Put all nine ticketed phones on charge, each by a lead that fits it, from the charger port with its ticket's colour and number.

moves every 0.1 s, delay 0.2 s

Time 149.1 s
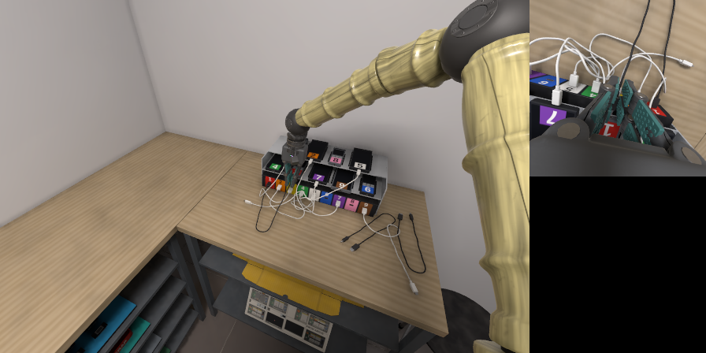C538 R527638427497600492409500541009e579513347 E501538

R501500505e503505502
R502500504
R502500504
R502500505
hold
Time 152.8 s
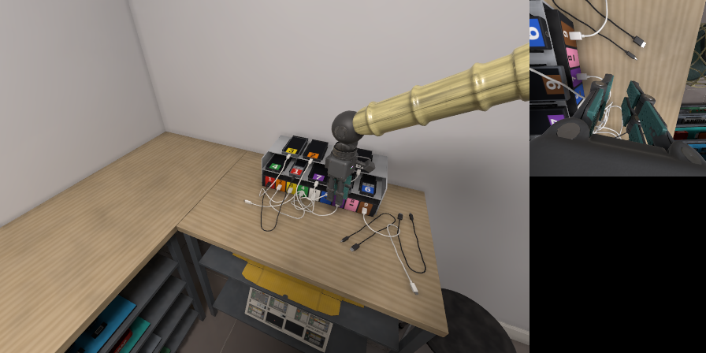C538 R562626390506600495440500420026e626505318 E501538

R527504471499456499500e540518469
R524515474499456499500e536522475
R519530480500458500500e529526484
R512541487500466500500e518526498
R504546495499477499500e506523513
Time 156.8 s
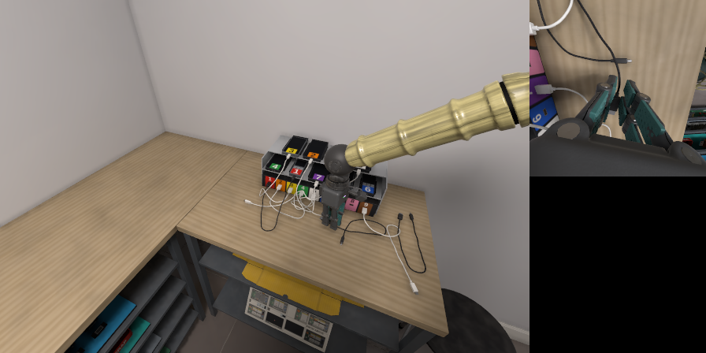C538 R555646385505600493420500440015e622513328 E501538

R497500524500545500500e483496508
R500500526500545500500e484496507
R503506528501542500500e485500510
R505515529501536500500e485507514
R507518528500524500500e489513515
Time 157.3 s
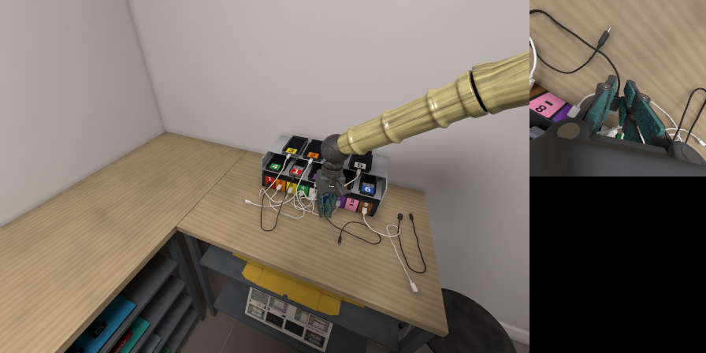C538 R553646397499600491401500512015e614512332 E501538

R508512526500511500500e495514512
R507505518e500509506
R504501508
hold
hold
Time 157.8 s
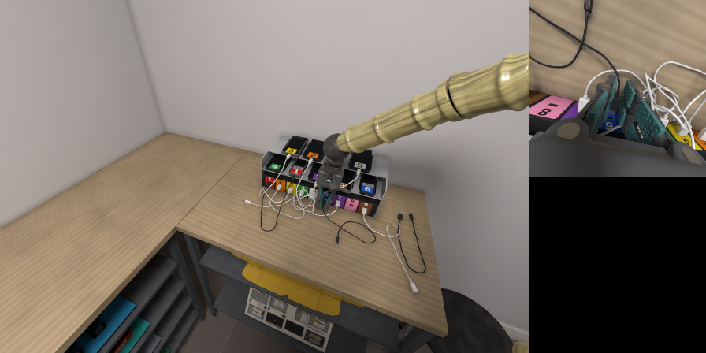C538 R557652409496600491409500541015e610517338 E501538

hold
hold
hold
hold
hold
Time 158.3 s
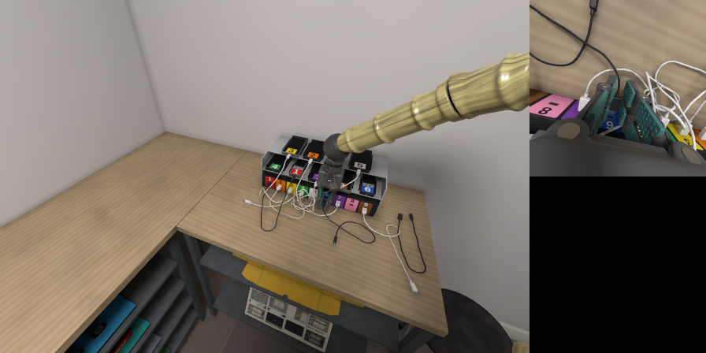C538 R557652410496600492409500541015e610517338 E501538

hold
R500499501
R501499502
R501499504
R502500505
R502500505
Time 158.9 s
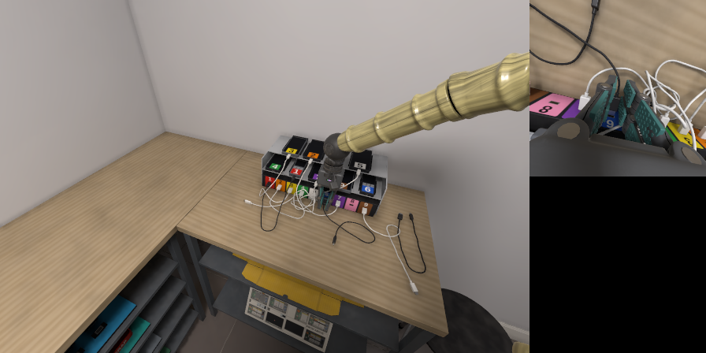C538 R557652410496600492409500541015e610517338 E501538

R502499505
hold
hold
hold
hold
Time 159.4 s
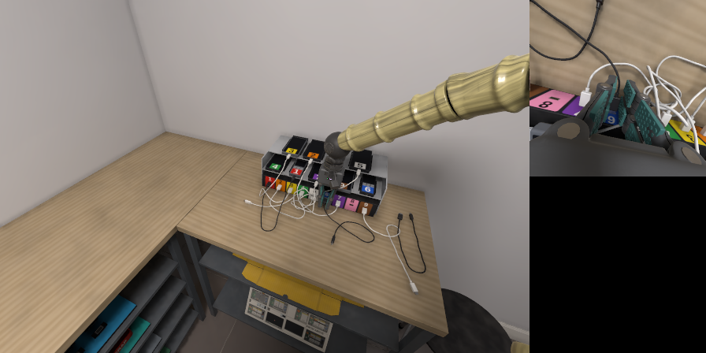C538 R558652412496600491409500540015e610519339 E501538

hold
R502500505
R503500508
R503500509
R503500507
hold
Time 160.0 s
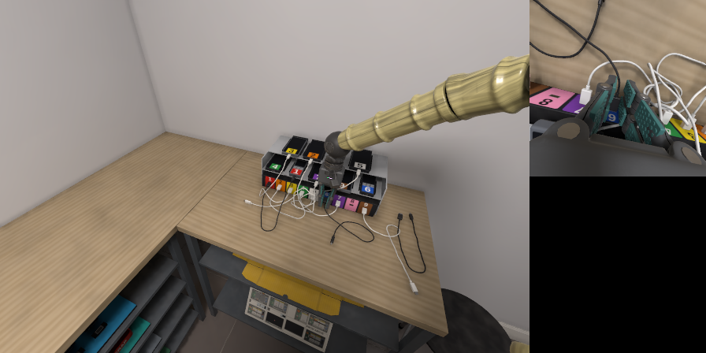C538 R559652413496599491409500541015e610519340 E501538

hold
R501500502
R500500499
R499500499
hold
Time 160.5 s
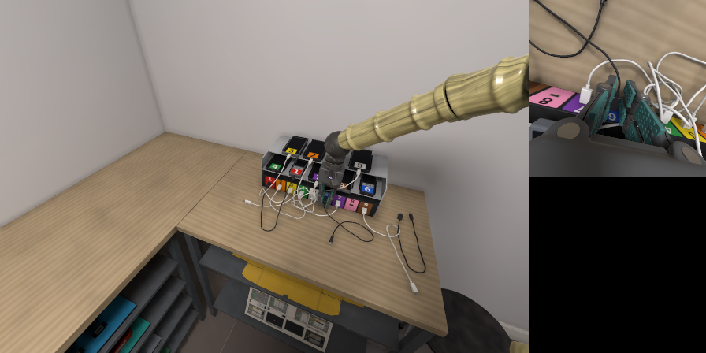C538 R559652413496600491409500541015e610519339 E501538

hold
R499499499500500500510
R499499499500500500507
hold
R500500500
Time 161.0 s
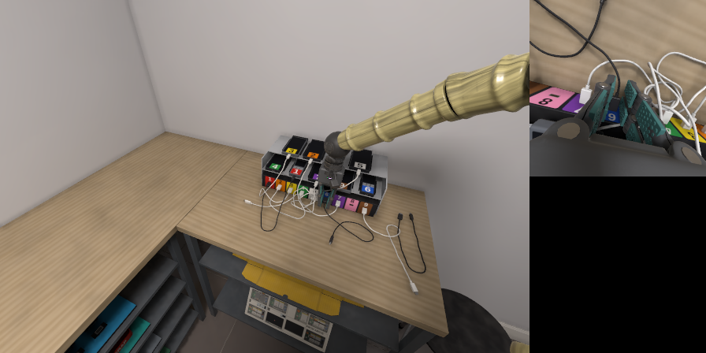C538 R558652413497600492409500541023e609518339 E501538

R499491498e504496495
R498474493e506486488
R503462484500495500500e513478478
R513461471500485500500e525477469
R523470462500473500500e536485464
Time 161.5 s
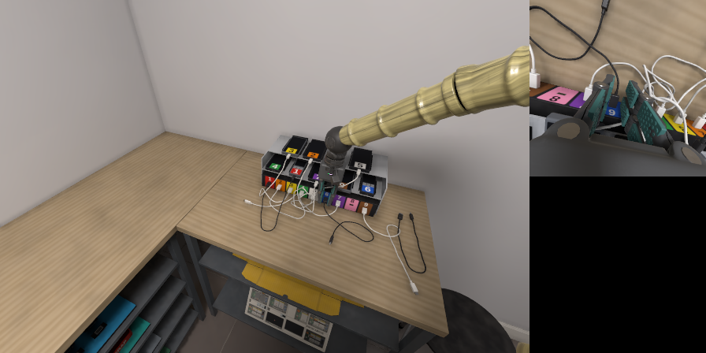C538 R559643409497600492407500538022e613513334 E501538

R530484459500461500500e542495464
R532495460499455499500e542505468
R529499465499453499500e539509472
R527500468499452499500e537511473
R526501470499452499500e535512473
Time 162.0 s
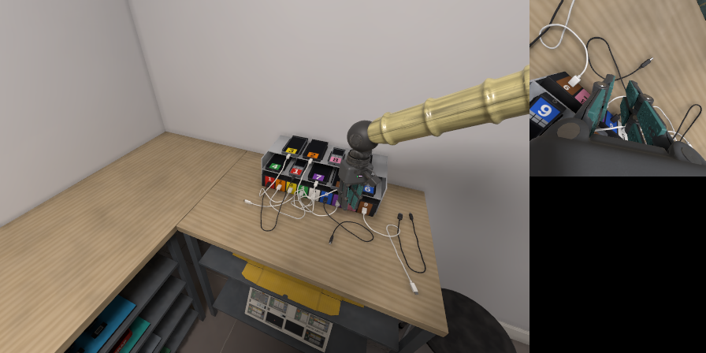C538 R573634389503600492405500469022e634510315 E501538

R526501472499453500500e534513471
R525500473499453500500e533514469
R523500474500453499500e532515468
R521500473500453499500e531517467
R520499474500454499500e530519465
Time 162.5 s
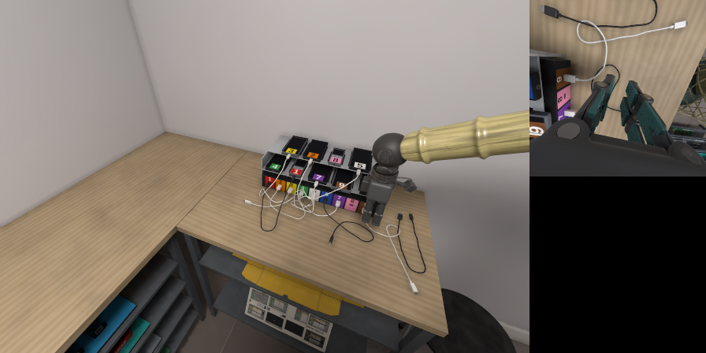C538 R585634375507600496457500410022e649516302 E501538

R520500474499454499500e530521463
R519500474499453499500e529525462
R517499474500453499500e529528459
R516500473500453500500e528533456
R516500472499453500500e527539455
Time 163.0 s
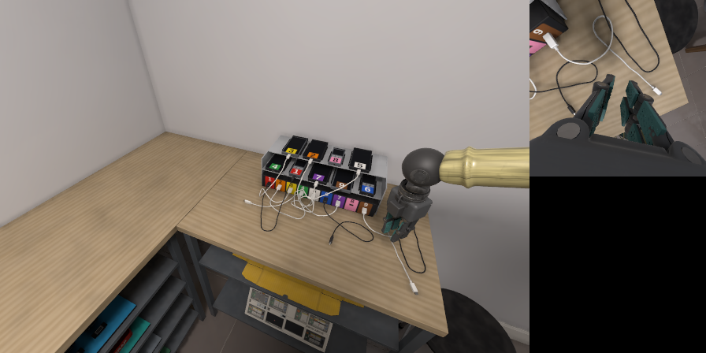C538 R597634359508600505551500414022e670531276 E501538

R514501474499459499500e524542458
R511503478500470499500e518539465
R509504481499477499500e515541471
R509504482499480499500e513549473
R509508483499481499500
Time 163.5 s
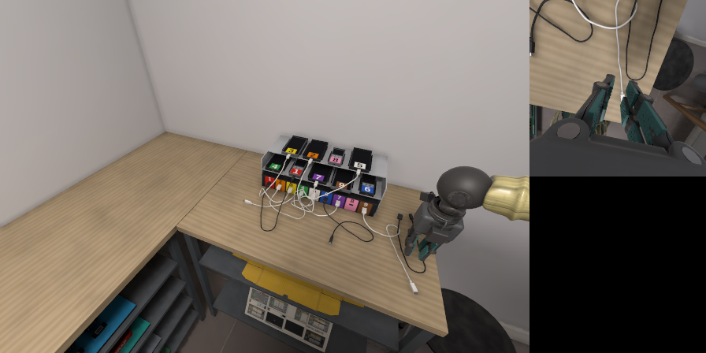C538 R604635346503600508594500465022e682554255 E501538

R507521485499482500500
R504534489500483500500
R502537494500489499500
R501530497
R499517499
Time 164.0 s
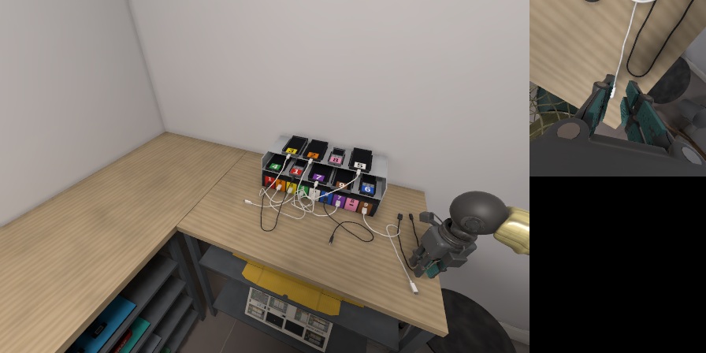C538 R607648340500600509600500495022e685583244 E501538

R498505500500500500500
hold
hold
R500500500
hold
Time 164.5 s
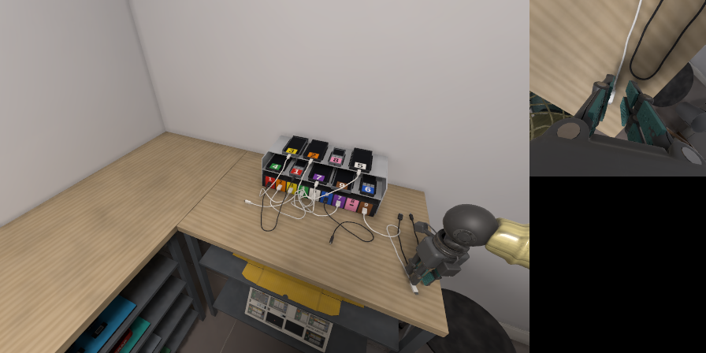C538 R607653340500600509600500496022e685582245 E501538

R498500500
R497502500
R496505500e499480508
R495509500e499482509
R495511500e498487510
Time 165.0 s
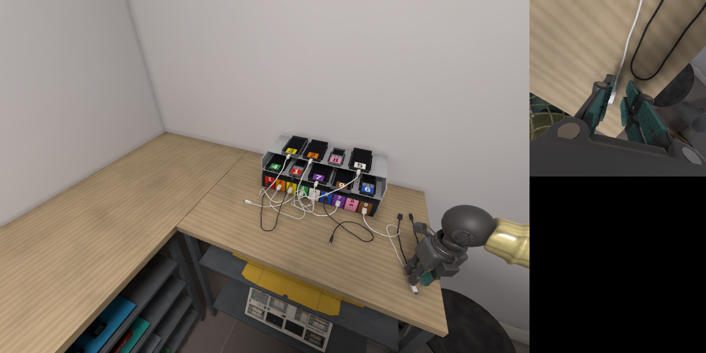C538 R606654340500600509600500496022e685576247 E501538

R498511500
R499509500
R499506500
R499503500
hold
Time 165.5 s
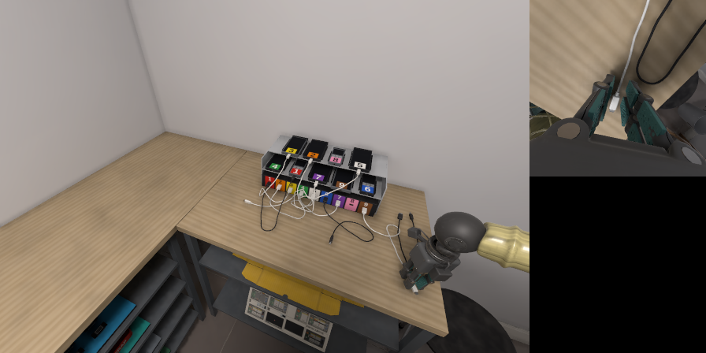C538 R605659340500600509600500496022e684571250 E501538

hold
R500502500500500500490
R500502500500500500490
R500502500500500500480
hold
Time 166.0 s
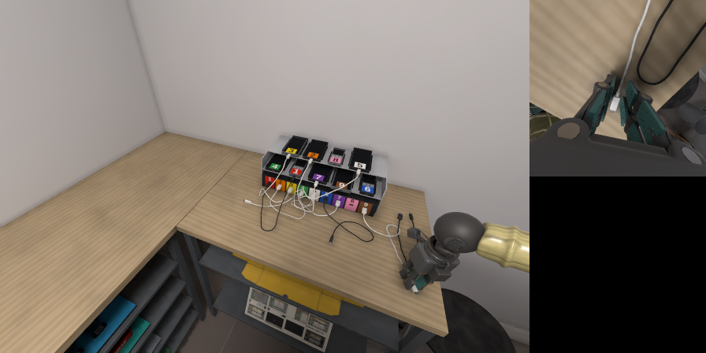C538 R605659340500600508600500496014e685571250 E501538

hold
hold
R500495501
R499479501e502518492
R496462504500505500500e502510495
R489453510500517500500e497472515
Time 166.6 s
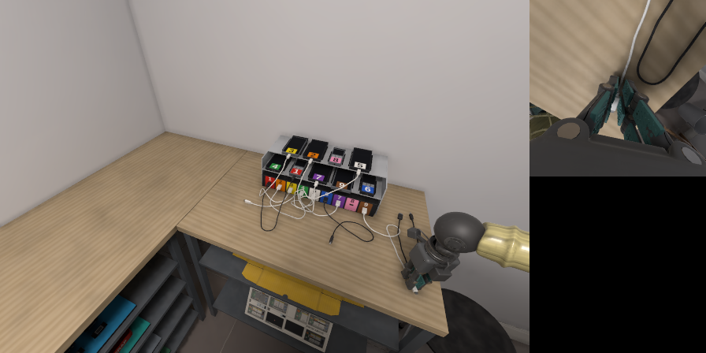C538 R605658340500600508600500496011e685571250 E501538

R482455518500529499500e491441534
R478467521500537499500
R477481520500541500500
R479491518500545501500
R481500517500546501500e480467538
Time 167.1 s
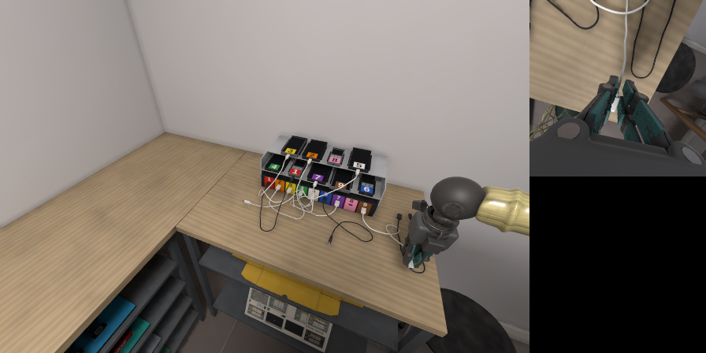C538 R597637347505600507587499451011e677548266 E501538

R483506517501546501500e478473539
R481508516501546500500e477476539
R479506516501547500500e476478538
R479505517500546500500e476482536
R481503520500546501500e476484533
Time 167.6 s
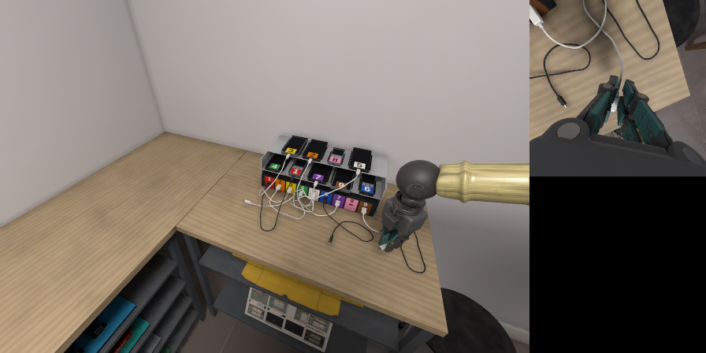C538 R587638357509600501519500402011e665532288 E501538

R483502522501546501500e477486529
R483499522501546500500e478488526
R483497523501546500500e475483524
R484496524500545500500e473480522
R486494526500544501500e475483519
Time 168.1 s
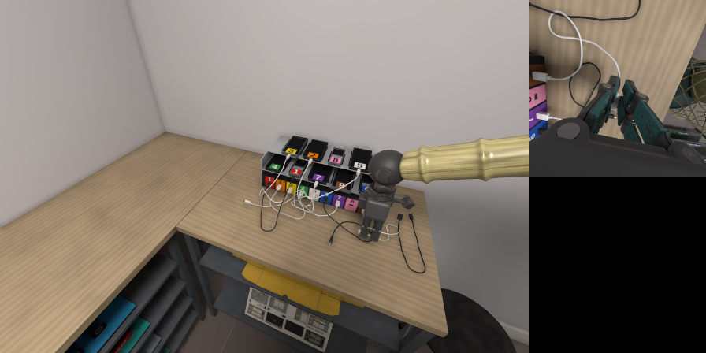C538 R578639368507600494437500422011e652523304 E501538

R486494527500545501500e478487518
R486493530501546500500e477489518
R484493535501545500500e474490520
R483494541500543500500e471492524
R486500543500534500500e473498526
